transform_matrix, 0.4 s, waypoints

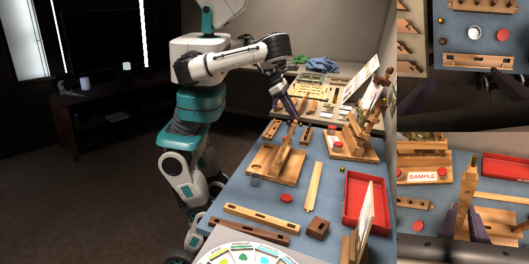R 455 8 187, 57 -12 -82, -20 -98 0, 23. L 366 317 137, 0 0 -100, 0 -100 0, 128. Base. Camera 353 -1219 669, -24 87 -43, 97 26 -1
right matrix: 0.798 -0.203 0.567 0.455 -0.167 -0.979 -0.116 0.008 0.579 -0.002 -0.816 0.187; gripper: 0.023
left matrix: 1.000 0.000 0.000 0.366 0.000 -1.000 0.000 0.317 0.000 0.000 -1.000 0.137; gripper: 0.128
base: 0.000 0.000 0.000

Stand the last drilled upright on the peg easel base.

right matrix: 0.797 -0.204 0.569 0.449 -0.168 -0.979 -0.115 0.010 0.581 -0.004 -0.814 0.156; gripper: 0.000
